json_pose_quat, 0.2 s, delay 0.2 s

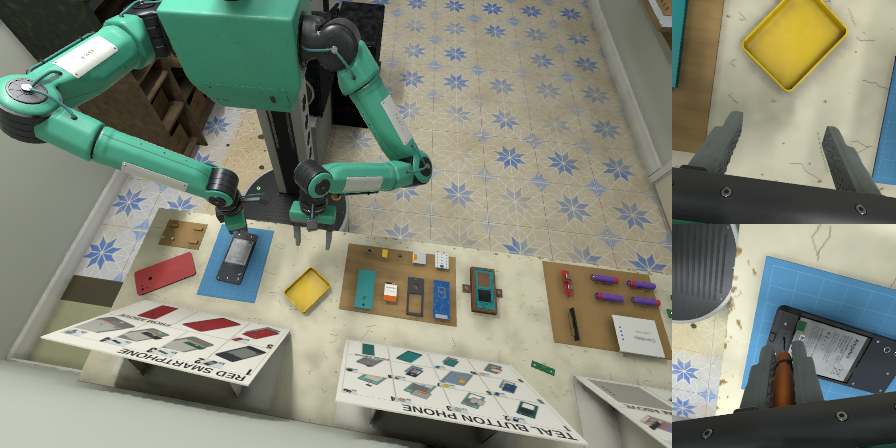R 458 24 889, -1 -1 -100, 92 40 -1, 15. L 492 237 919, 34 -1 -94, -2 -100 1, 71. Base. Camera 877 368 1751, -48 -8 -88, -14 99 -2
{"right": {"position": [0.458, 0.024, 0.889], "rotation": [0.002, -0.549, -0.836, 0.005], "gripper": 0.015}, "left": {"position": [0.492, 0.237, 0.919], "rotation": [0.005, 0.985, -0.010, 0.175], "gripper": 0.071}, "base": [0.000, 0.000, 0.000]}

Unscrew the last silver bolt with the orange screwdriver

{"right": {"position": [0.459, 0.015, 0.889], "rotation": [-0.002, -0.846, -0.533, 0.005], "gripper": 0.000}, "left": {"position": [0.492, 0.237, 0.918]}}
